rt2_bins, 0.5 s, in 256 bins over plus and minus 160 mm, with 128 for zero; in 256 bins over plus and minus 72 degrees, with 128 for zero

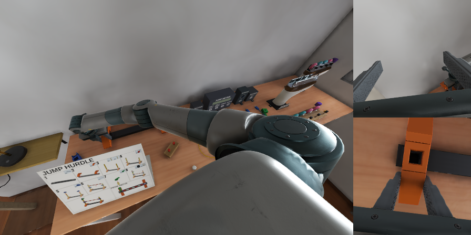R 679 145 69, 20 -6 -98, -24 -97 1, 44. L 455 493 616, 83 -54 -13, -55 -82 -16, 128. Base. Head -34 53. Camera 116 -38 782, 50 -34 -80, -56 -83 0

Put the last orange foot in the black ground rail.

0 129 129 116 129 128 127 187 128 128 128 128 128 128 0 128 128 128 128 128
